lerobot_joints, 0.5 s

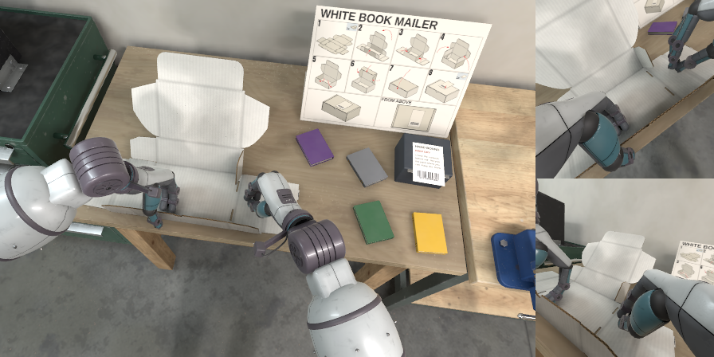R joints 21 38 -23 110 46 -44 21, 646 -149 920, 18 46 -87, 93 21 30, 0, tips 21 49 153, 30 64 155, 6 63 154. L joints 50 33 -53 107 44 -90 50, 584 59 902, -39 -6 -92, -92 12 38, 36, tips 21 -31 153, 30 -87 155, 6 -86 154. Torso joints 555. Base. Camera 303 -221 1698, 46 5 -89, 15 -99 2
{"right_j1.pos": 21.3, "right_j2.pos": 38.4, "right_j3.pos": -22.8, "right_j4.pos": 110.5, "right_j5.pos": 46.0, "right_j6.pos": -43.6, "right_j7.pos": 21.2, "right_grip.pos": 0, "right_thumb_x.pos": 20.9, "right_thumb_y.pos": 49.3, "right_thumb_z.pos": 152.9, "right_index_x.pos": 30.1, "right_index_y.pos": 64.1, "right_index_z.pos": 154.9, "right_middle_x.pos": 6.3, "right_middle_y.pos": 63.4, "right_middle_z.pos": 153.7, "left_j1.pos": 49.8, "left_j2.pos": 32.8, "left_j3.pos": -52.6, "left_j4.pos": 107.0, "left_j5.pos": 44.2, "left_j6.pos": -90.2, "left_j7.pos": 49.9, "left_grip.pos": 30, "left_thumb_x.pos": 21.5, "left_thumb_y.pos": -30.5, "left_thumb_z.pos": 153.1, "left_index_x.pos": 29.8, "left_index_y.pos": -86.9, "left_index_z.pos": 154.8, "left_middle_x.pos": 5.7, "left_middle_y.pos": -85.9, "left_middle_z.pos": 154.5, "t1.pos": 554.8, "forward.pos": 0.0, "left.pos": 0.0, "turn_left.pos": 0.0}

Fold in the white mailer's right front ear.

{"right_j1.pos": 13.8, "right_j2.pos": 54.0, "right_j3.pos": -20.7, "right_j4.pos": 112.6, "right_j5.pos": 69.9, "right_j6.pos": -31.0, "right_j7.pos": 2.5, "right_grip.pos": 0, "right_thumb_x.pos": 21.7, "right_thumb_y.pos": 50.6, "right_thumb_z.pos": 152.1, "right_index_x.pos": 29.4, "right_index_y.pos": 62.3, "right_index_z.pos": 153.7, "right_middle_x.pos": 6.3, "right_middle_y.pos": 63.2, "right_middle_z.pos": 153.4, "left_j1.pos": 49.5, "left_j2.pos": 32.4, "left_j3.pos": -52.8, "left_j4.pos": 104.8, "left_j5.pos": 45.0, "left_j6.pos": -89.2, "left_j7.pos": 48.7, "left_grip.pos": 52, "left_thumb_x.pos": 21.3, "left_thumb_y.pos": -30.6, "left_thumb_z.pos": 153.1, "left_index_x.pos": 31.8, "left_index_y.pos": -108.0, "left_index_z.pos": 156.6, "left_middle_x.pos": 3.9, "left_middle_y.pos": -117.8, "left_middle_z.pos": 159.4, "t1.pos": 553.1, "forward.pos": 0.1, "left.pos": 0.0, "turn_left.pos": 0.0}
